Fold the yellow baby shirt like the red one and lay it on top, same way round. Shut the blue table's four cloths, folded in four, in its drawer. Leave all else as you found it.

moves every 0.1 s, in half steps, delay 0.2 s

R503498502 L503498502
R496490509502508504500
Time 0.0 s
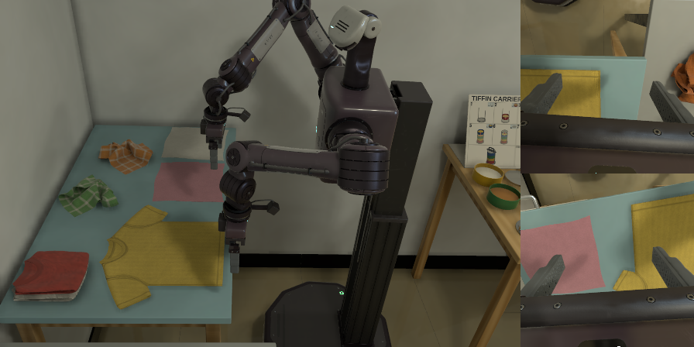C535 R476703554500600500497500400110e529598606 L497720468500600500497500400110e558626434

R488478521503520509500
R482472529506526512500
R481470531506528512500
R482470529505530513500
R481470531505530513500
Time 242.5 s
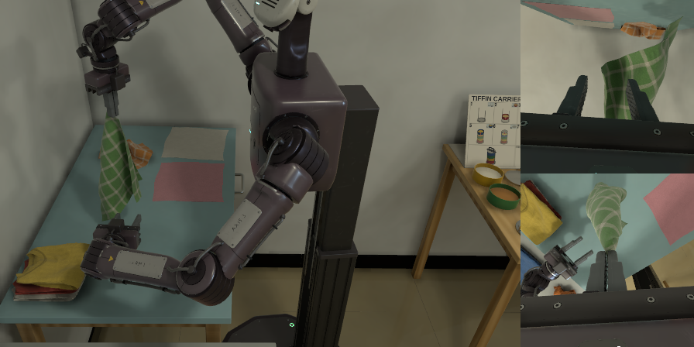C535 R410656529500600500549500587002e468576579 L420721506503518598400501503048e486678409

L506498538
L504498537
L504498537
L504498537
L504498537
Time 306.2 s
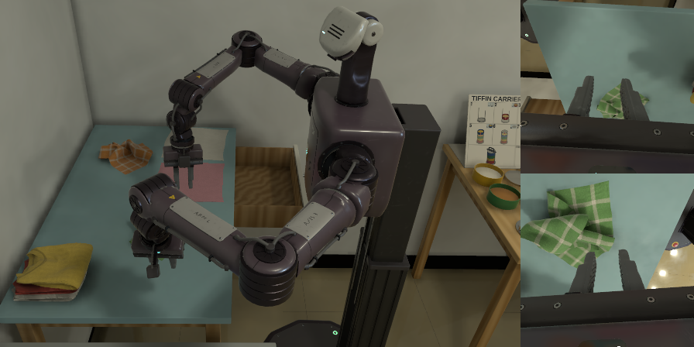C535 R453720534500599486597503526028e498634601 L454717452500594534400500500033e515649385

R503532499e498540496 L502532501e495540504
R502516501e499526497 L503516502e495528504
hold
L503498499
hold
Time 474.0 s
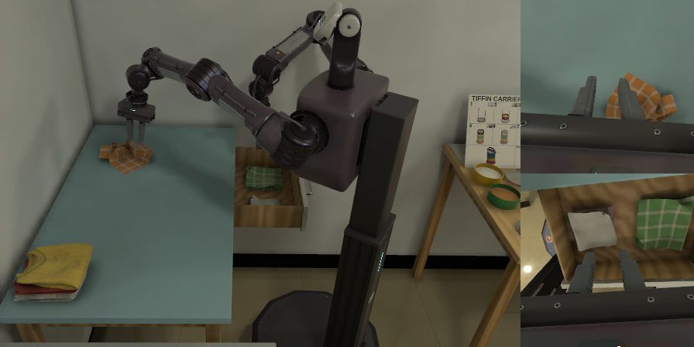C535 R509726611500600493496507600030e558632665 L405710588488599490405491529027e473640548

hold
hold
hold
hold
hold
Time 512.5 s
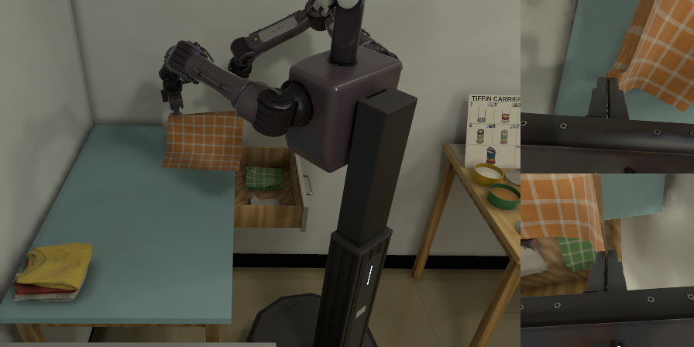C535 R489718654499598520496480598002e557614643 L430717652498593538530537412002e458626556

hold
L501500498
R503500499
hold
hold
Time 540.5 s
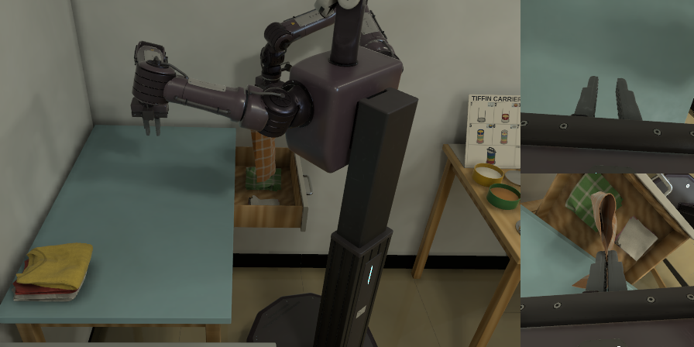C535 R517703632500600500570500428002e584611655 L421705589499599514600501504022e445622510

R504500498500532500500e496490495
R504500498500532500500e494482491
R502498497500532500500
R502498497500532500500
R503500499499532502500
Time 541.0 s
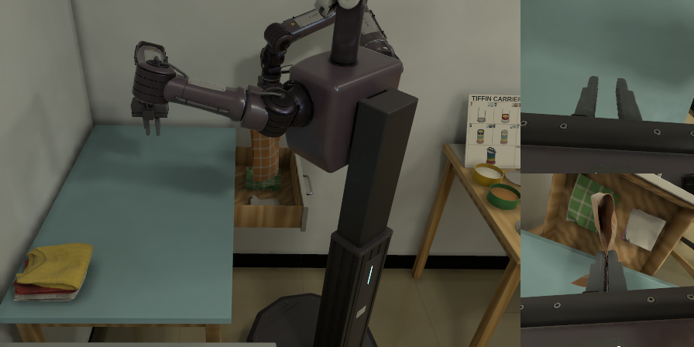C535 R517704632500600500542500409002e584609655 L421705589499599514600501504022e445622510

R503502499499532502500
R504508498500528500500
R503514495500524500500e488508499
R503518495500522500500e490508500
R503516495502522501500
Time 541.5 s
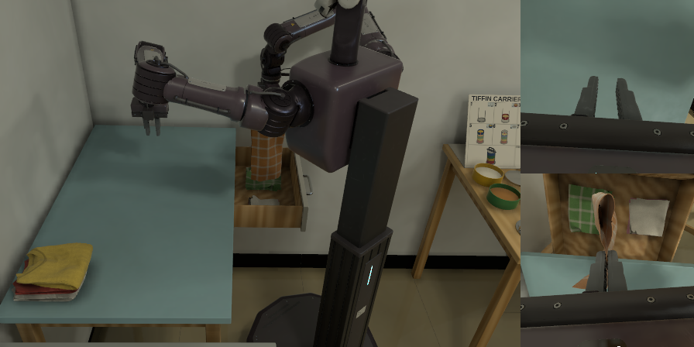C535 R517705632500600500517500401002e583612656 L421705589499599514600501504022e445622510

R503510495
R504502498500504500500
hold
hold
hold
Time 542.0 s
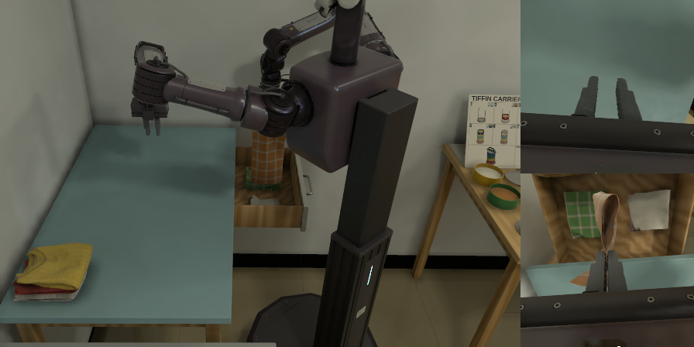C535 R517708631500600500504500400002e582613656 L421705589499599514600501504022e445622510

hold
hold
hold
hold
hold
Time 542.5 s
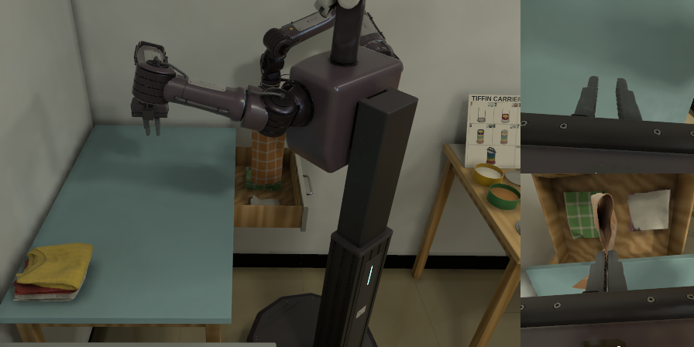C535 R517708631500600500504500400002e582613656 L421705589499599514600501504022e445622510

hold
hold
hold
hold
hold
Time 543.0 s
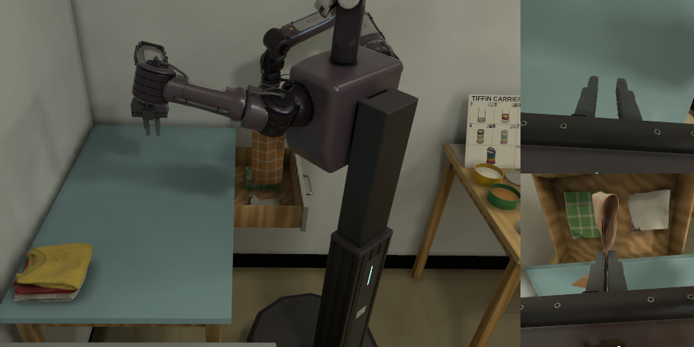C535 R517708631500600500504500400002e582613656 L421705589499599514600501504022e445622510

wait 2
R504522505
R502542511
R501540516
R502530521
R502526521
R502526521
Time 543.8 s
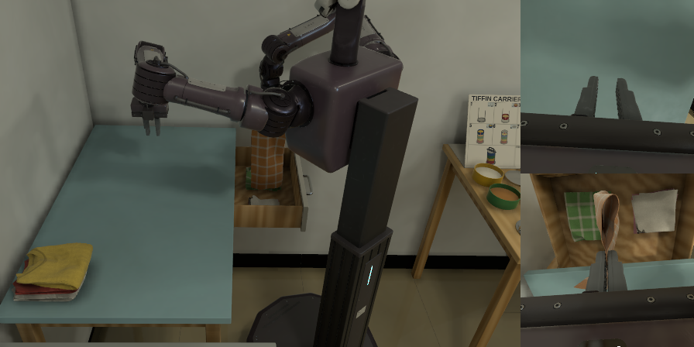C535 R517716634500600500504500400002e581618657 L421705589499599514600501504022e445622510

R502530528504500501500
R501534537506500502500e490514500
R499534540507500500500e490510500
R500534542509500501500e490514500
R502534540509500501500e492516502
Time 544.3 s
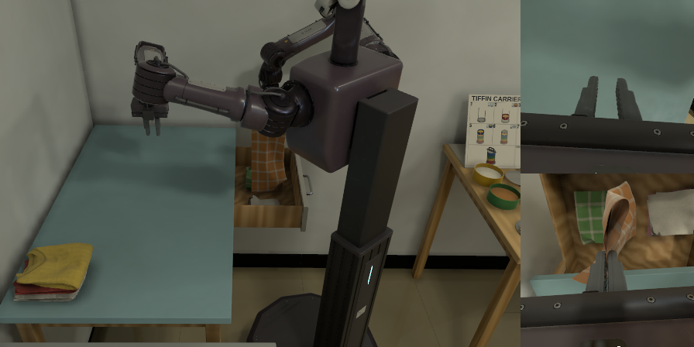C535 R517725643500600504504504400002e580621658 L421705589499599514600501504022e445622510

R502534540507500500500
R502536540506500502500
R501538537506500502500
R501536537
R501536537504500501500
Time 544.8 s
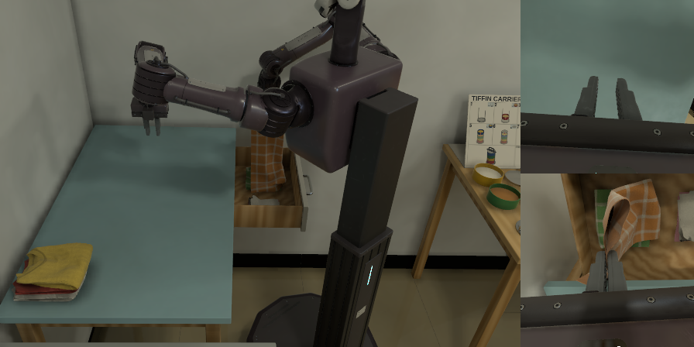C535 R516736654500599510504510401002e578627659 L421705589499599514600501504022e445622510

R501536537506500502500
R500532532506500502500e493538503
R504518519
R504506505
hold
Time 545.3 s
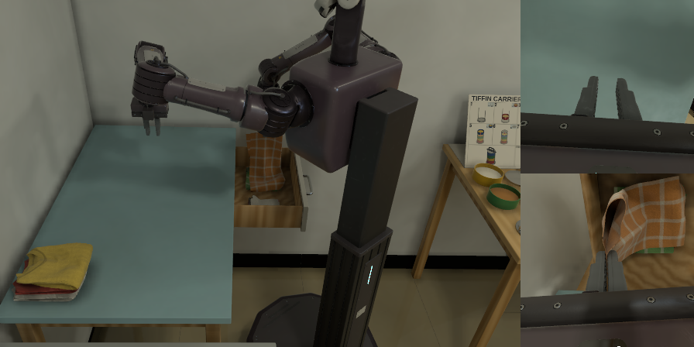C535 R516745663499599514504514401002e578634659 L421705589499599514600501504022e445622510

hold
hold
hold
hold
hold
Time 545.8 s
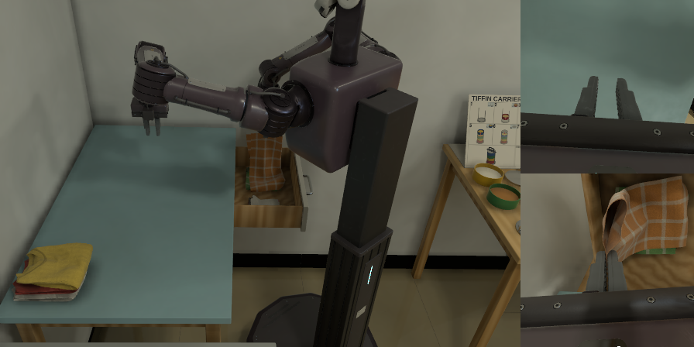C535 R516745663499599514504514401002e578634659 L421705589499599514600501504022e445622510

hold
R503510495504500501500e491518499
R505522489510500500500e493534500
R506528485512500501500
R506528485512500501500
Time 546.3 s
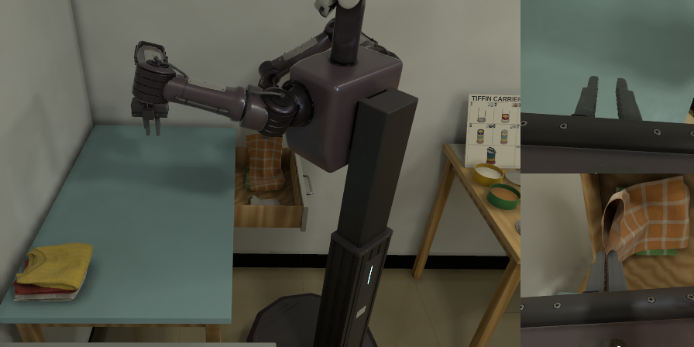C535 R516747662499598518504518402002e577637660 L421705589499599514600501504022e445622510

R504526476513500502500
R505524467516500501500
R507526461517500500500
R508526464516500501500
R506528463516500501500
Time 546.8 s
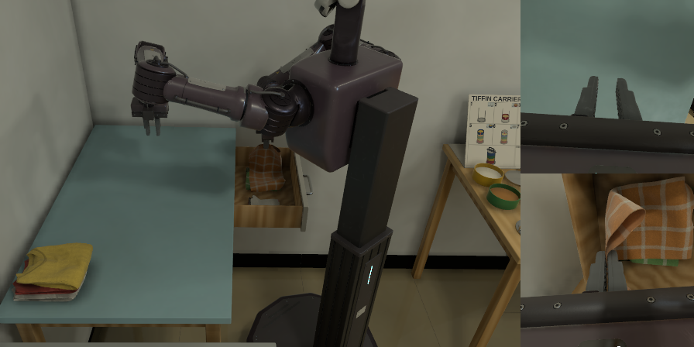C535 R517755655499595531504531405002e571643657 L421705589499599514600501504022e445622510

R505526465516500501500
R507528466516500501500
R507530468514500500500e460532473
R507532468512500501500e461534468
R505530467512500501500e464534468
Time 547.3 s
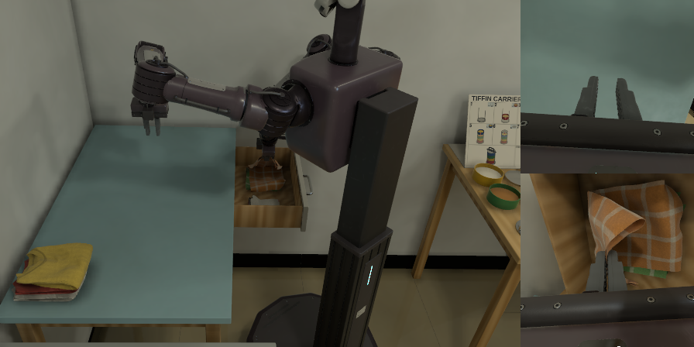C535 R518764644498589545504545411002e561651651 L421705589499599514600501504022e445622510

R507530468512500501500
R507530468512500501500
R505528472512500501500
R504528473511500502500
R504526476509500501500
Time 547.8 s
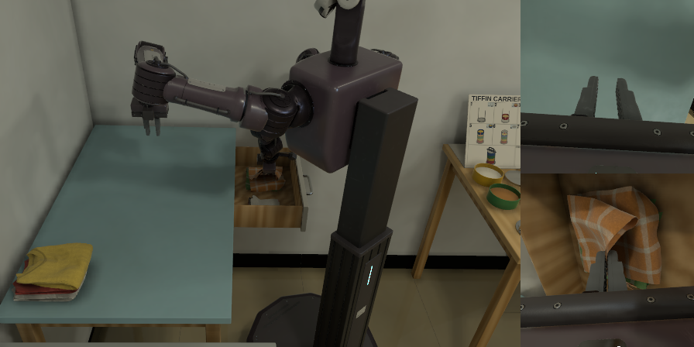C535 R519772637498584554504554416002e552662642 L421705589499599514600501504022e445622510

R506524477509500501500
R505514486
R503504495
hold
hold
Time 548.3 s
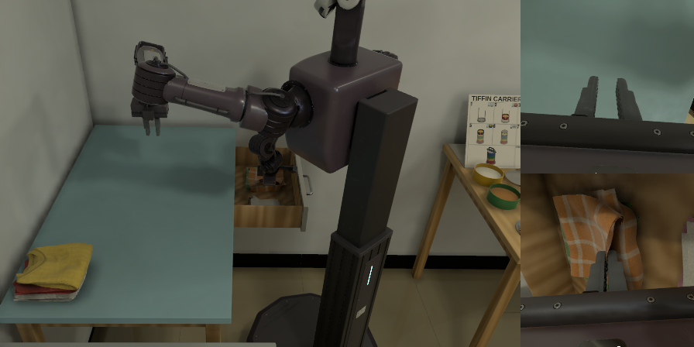C535 R519777632497581559503559419002e549668635 L421705589499599514600501504022e445622510

R502496501500500500510
R502494501500500500513
R503494499
R503494499
R503494499
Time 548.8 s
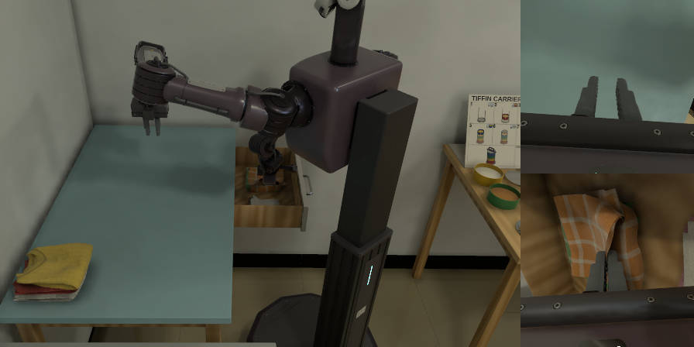C535 R519777632497581559503559419015e549668636 L421705589499599514600501504022e445622510

R502494497
R502482489
R502468480
R503462475e486482493
R505460475498500499503e481472492
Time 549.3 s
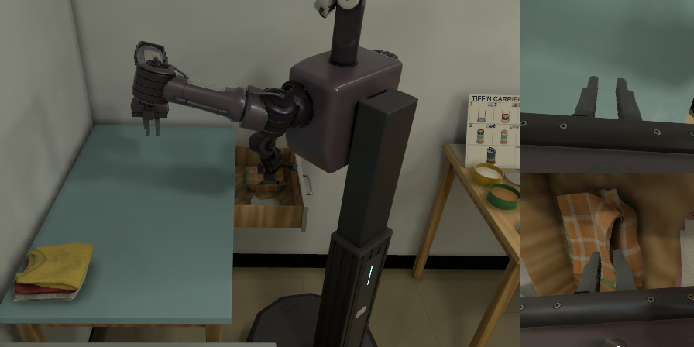C535 R519773630497581559503559419015e549666636 L421705589499599514600501504022e445622510

R508458481489500498500e497460515
R509456487478500500505e518444541
R510452490474502499500e533446552
R511452488472500498507e543454551
R511452488472500498500e546456546
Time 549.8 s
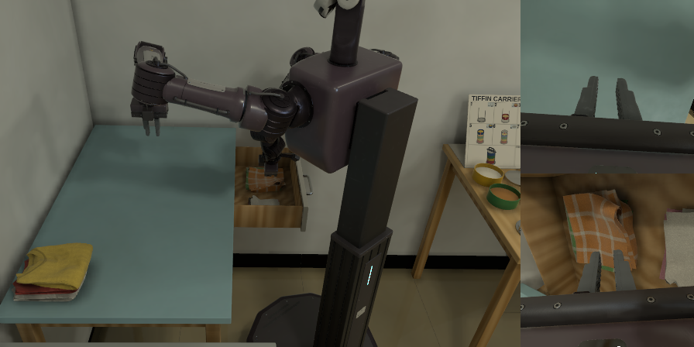C535 R521761625498588547504547412020e551654642 L421705589499599514600501504022e445622510

R512450489474500499500
R525444493476492500500
R537438496477486501500
R543436501480484501500
R547438503480482501503
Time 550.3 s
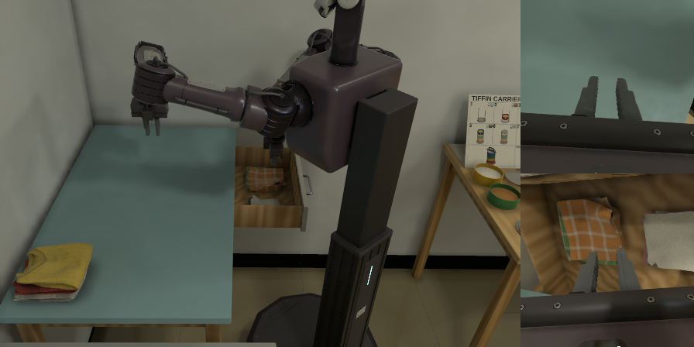C535 R527744623496597523511523403022e568642656 L421705589499599514600500504022e445622510

R545436502480482501500e597456528
R543436501480482501504e596458520 Le502496508
R543436501481484499500
R542440502483484500500
R529464500490490500500
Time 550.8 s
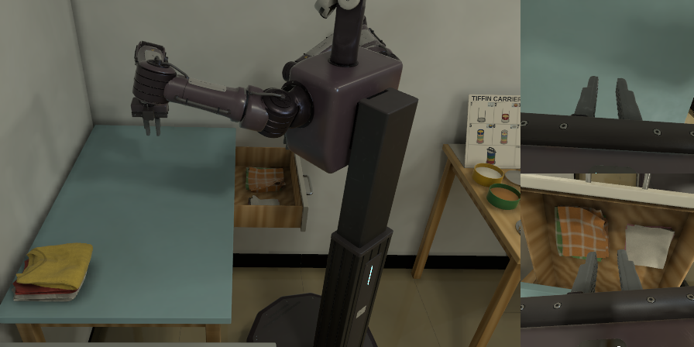C535 R538728623493600505526507404026e595631663 L421704589499599514600501504022e445622510

R510488500
R500498500498500499500
hold
hold
hold
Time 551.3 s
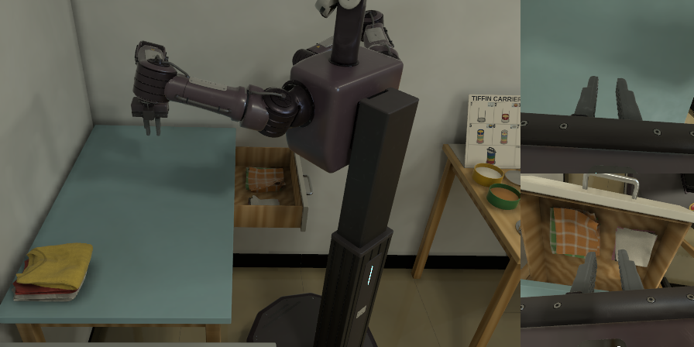C535 R541723624493600499530502405026e603629663 L421705589499599514600501504022e445622510

hold
R512512501502488501500
R519524501503476502500
R522528503504472505500
R522526503504470505500
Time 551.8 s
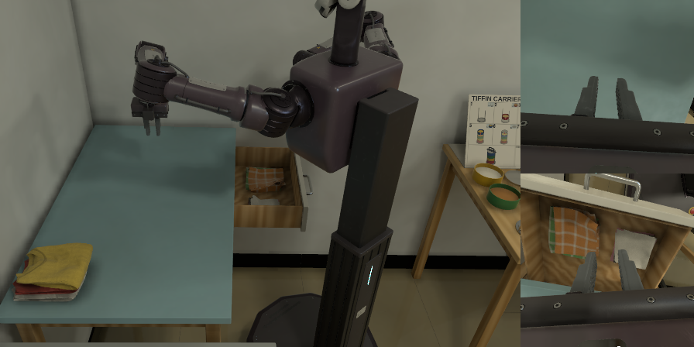C535 R543727624492600500541504409026e605631663 L421705589499599514600501504022e445622510

R522526500504470505500
R522526500503472502500
R520526502503472502500
R520526502504472505500e524508497
R522526500504472505500e527510497
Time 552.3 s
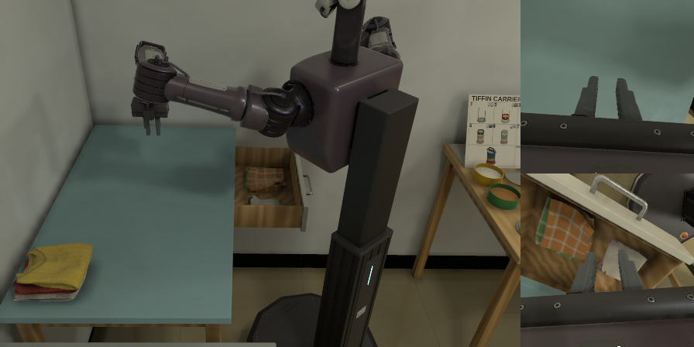C535 R548733625488599501563508422026e612635663 L421705589499599514600501504022e445622510

R520524502504472505500e535522495
R520526502502472504500e540530491
R522526503502470504500e539524493
R522526500504470505500e534518489 Le500498507
R520526499504472505500e535518488
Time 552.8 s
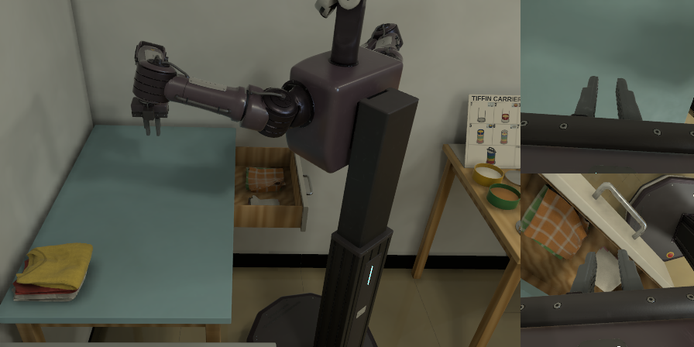C535 R553741625484599500581513443026e622641661 L421705589499599514600501504022e445622510

R520530499505472506500e543524486
R520536499508474510500e550532476
R520538499506474512500e551524475
R520538499506474512500e544516475
R520536499506474512500e541512475
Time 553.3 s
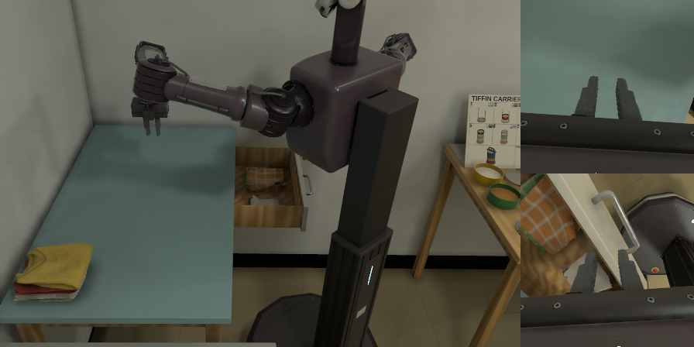C535 R559751625476597500592523469026e635647655 L421705589499599514600501504022e445621510

R518536498506472512500e536512476
R518536498508472513500
R520536499508474513500
R521538498508474510500
R519534496508476510500
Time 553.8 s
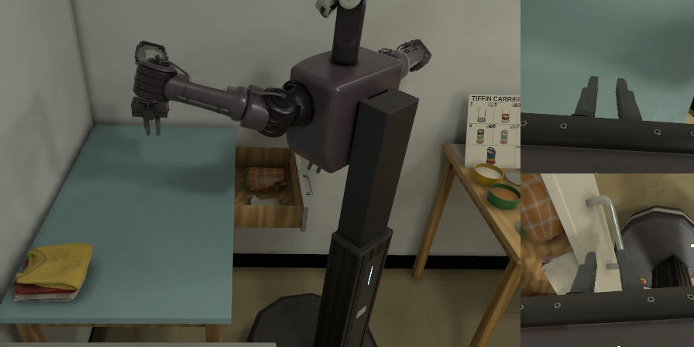C535 R564762626466594499594534494026e645649649 L421705589499599514600501504022e445621510

R511520498504484508500
hold
hold
hold
hold
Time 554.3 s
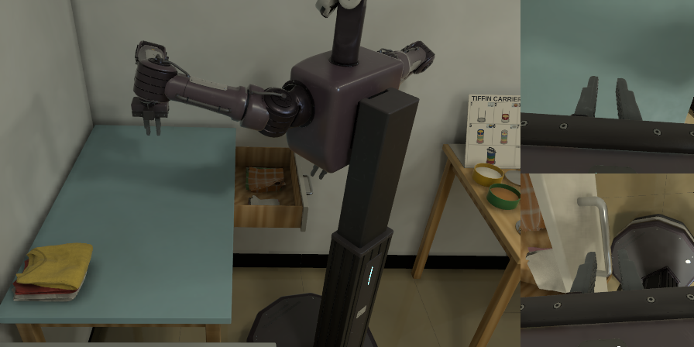C535 R566766625462593498593538504026e646650648 L421705589499599514600501504022e445621510

hold
R499500497
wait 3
R494516498e485516507
R487534498
R483542496
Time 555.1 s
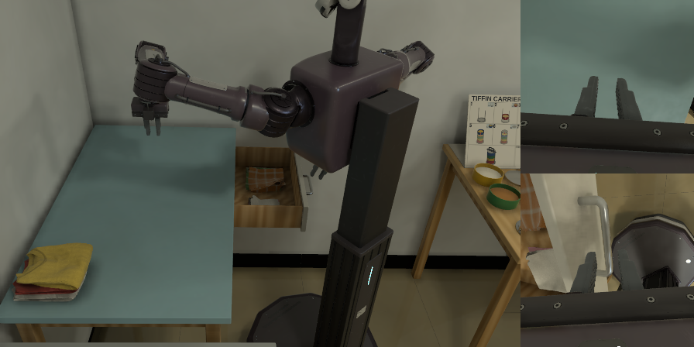C535 R566766625462593498593538504026e644652649 L421704589499599514600501504022e445621510

R482540498
R484540499
R487536498
R494522498
R498506499
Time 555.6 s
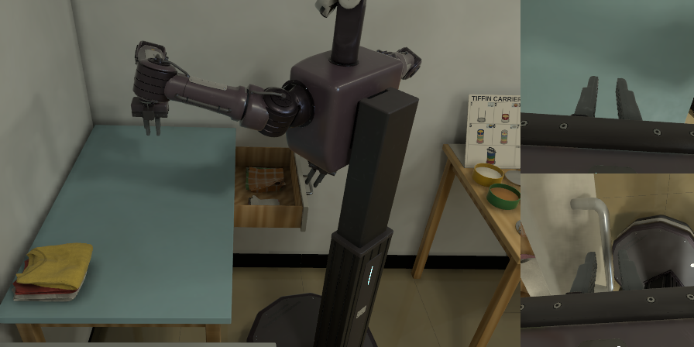C535 R561778625462593498593538504026e635660653 L421705589499599514600501504022e445621510

hold
R501498498500500500491
hold
hold
hold
hold
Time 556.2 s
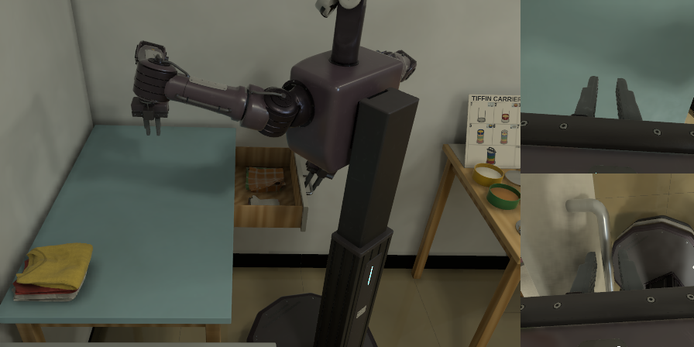C535 R560780625462593498593538504017e634661653 L421705589499599514600501504022e445621510

hold
R503500499500500500492
hold
hold
R501500498500500500494
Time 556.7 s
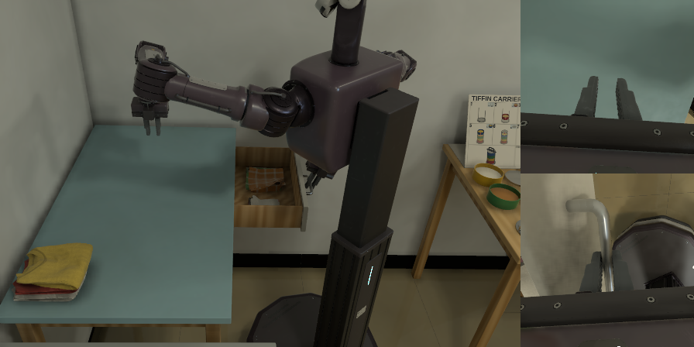C535 R560780625462593498592538504012e634661653 L421705589499599514600501504022e445621510

R501500498500502500494
R501500498500502500494
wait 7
R494500498
R485500497501502503500
R477500499
R468500497
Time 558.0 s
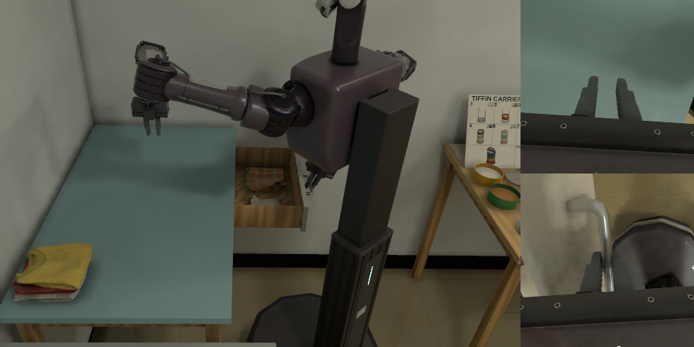C535 R560780625463593498593537504012e634661653 L421704589499599514600501504022e445621510

R451500498500500507500
R437498496500500510500
R433498495500502510500e456520511
R433498495500502510500
R433498495500500510500
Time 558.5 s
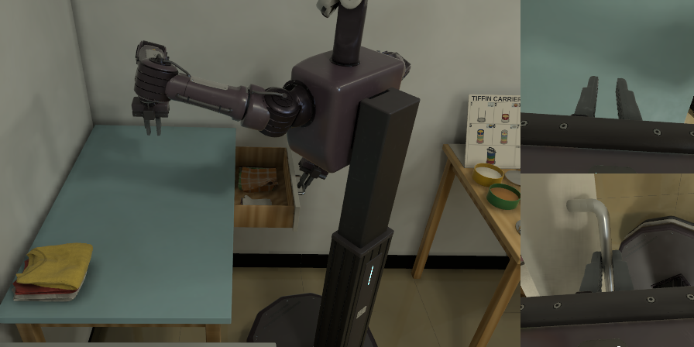C535 R549780624459591498591541504012e627664655 L421705589499599514600501504022e445621510

R433498495500500510500
R435498496500502510500
R435498496499502509500
R433498495499500509500
R432498497499500512500
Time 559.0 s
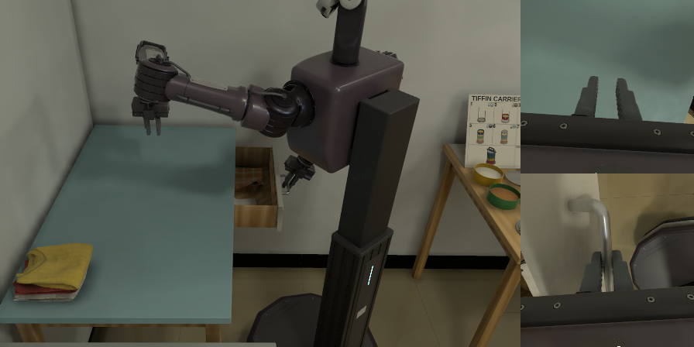C535 R533780624454589498589546504012e617669656 L421704589499599514600501504022e445621510

R430498496499500512500
R430498496499502512500
R427498496499502512500e453516497
R427496496499502512500
R427496496499502512500
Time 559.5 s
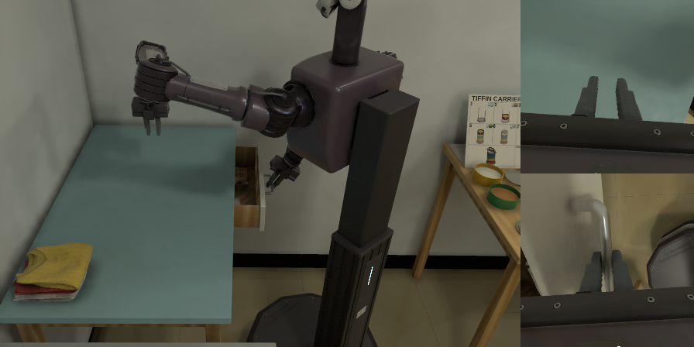C535 R518780623448585497585552504012e607673656 L421704589499599514600501504022e445621510

R429496497499502512500
R430496496499502512500
R432496497500502510500
R446496497502502508500
R461496497500502507500
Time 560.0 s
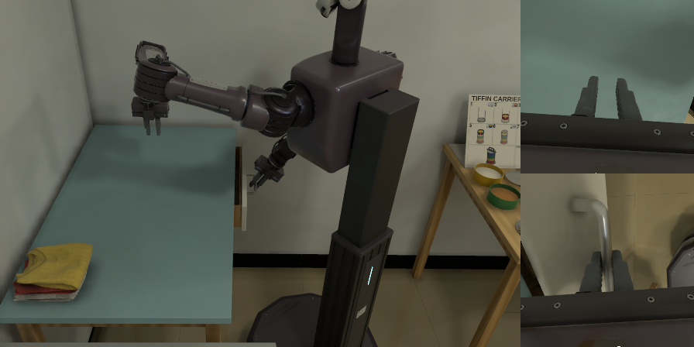C535 R500779622441581497581559504012e597677654 L421704589499599514600501504022e445621510

R470496498
R470496498
R470496498499500504500
R468496497
R468496497
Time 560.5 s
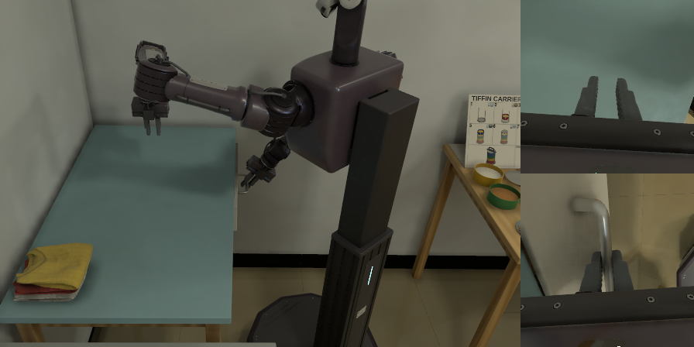C535 R495779622440580497580560504012e593679652 L421704589499599514600501504022e445621510

R470496498499502504500
hold
R480496498
hold
hold
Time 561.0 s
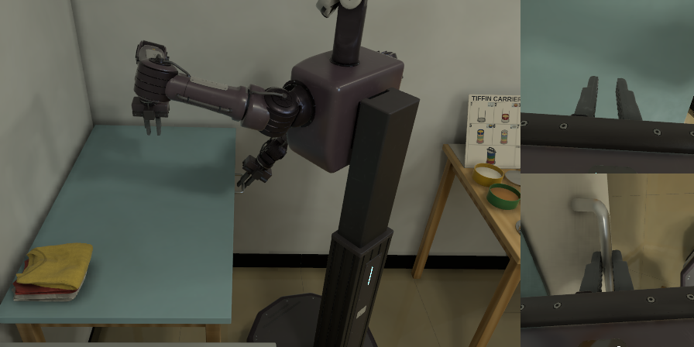C535 R493779622440580497580560504012e590680651 L421704589499599514600501504022e445621510

R488496499
R496496499499502504506
R498496499
R498496499501502503510
R497496498501500503506
hold
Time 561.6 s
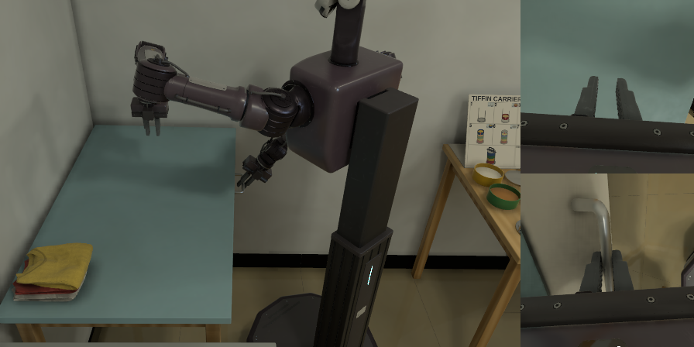C535 R493779622439580497579561504012e591680652 L421705589499599514600501504022e445621510

hold
hold
hold
R502498501500502500509
hold
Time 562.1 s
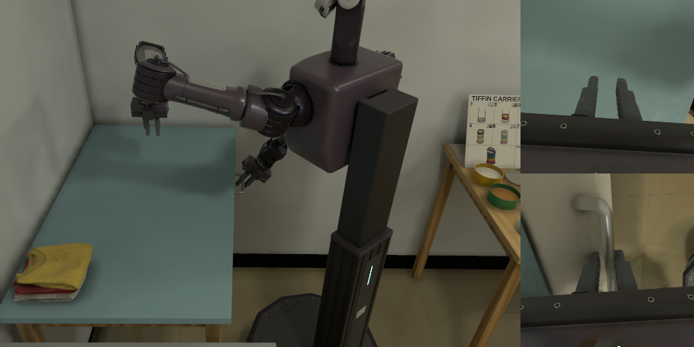C535 R492779622439579497579561504018e591680652 L421705589499599514600501504022e445621510

hold
hold
R503500499
hold
R506496499 L505496496498502499507
